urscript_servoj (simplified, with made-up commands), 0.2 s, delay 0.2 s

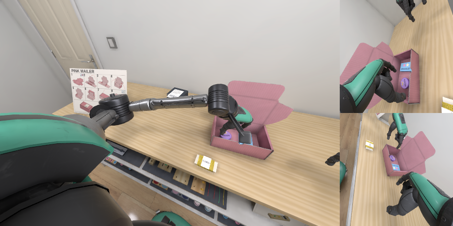R joints 38 59 -19 106 89 -81 -38, 474 -265 155, 5 -2 -100, 43 90 0, 46, tips 15 5 125, 15 89 126, 6 43 74, -10 41 66, -21 39 59. L joints 68 41 -66 120 44 -72 28, 481 32 143, 21 9 -97, -73 67 -10, 46, tips 15 -5 124, 15 -88 126, 6 -44 74, -10 -40 66, -21 -39 60. Torso joints 282. Base. Head 35 37. Camera 108 50 496, 60 46 -65, 57 -82 -5
right: servoj([0.6602, 1.0371, -0.3379, 1.8450, 1.5558, -1.4170, -0.6575])
right: rq_move(132)
right: set_thumb([0.015, 0.005, 0.125])
right: set_index([0.015, 0.089, 0.126])
right: set_middle([0.006, 0.043, 0.074])
right: set_ring([-0.010, 0.041, 0.066])
right: set_little([-0.021, 0.039, 0.059])
left: servoj([1.1783, 0.7167, -1.1578, 2.0963, 0.7620, -1.2589, 0.4877])
left: rq_move(133)
left: set_thumb([0.015, -0.005, 0.124])
left: set_index([0.015, -0.088, 0.126])
left: set_middle([0.006, -0.044, 0.074])
left: set_ring([-0.010, -0.040, 0.066])
left: set_little([-0.021, -0.039, 0.060])
set_torso([0.282])
set_base([0.000, 0.000, 0.0000])
set_head([0.6146, 0.6407])

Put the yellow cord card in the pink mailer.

right: servoj([0.6644, 1.0339, -0.3415, 1.8468, 1.5520, -1.4185, -0.6528])
right: set_thumb([0.015, 0.004, 0.125])
right: set_middle([0.006, 0.044, 0.073])
right: set_little([-0.022, 0.039, 0.059])
left: servoj([1.1769, 0.7220, -1.1559, 2.0969, 0.7650, -1.2550, 0.4850])
left: set_index([0.015, -0.089, 0.126])
left: set_little([-0.021, -0.039, 0.059])
set_base([0.031, -0.097, 0.1775])
set_head([0.6121, 0.6413])
